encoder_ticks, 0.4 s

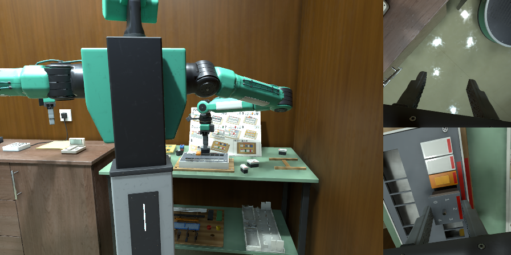R joints 38 73 -60 131 67 -85 -15, 385 -336 95, -1 0 -100, 94 -34 -1, 44. L joints 91 82 -88 123 92 -93 -33, 440 413 257, -1 0 -100, -96 -27 0, 62. Torso joints 668. Base. Camera -902 -2 459, 96 -19 -20, -20 -98 -2
2484,2878,1370,3540,2810,1085,1878,44,3086,2976,1045,3450,3092,994,1677,62,668,0,0,2048

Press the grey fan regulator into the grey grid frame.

2466,2869,1358,3524,2786,1104,1870,28,3086,2976,1045,3450,3092,994,1677,62,668,0,0,2048
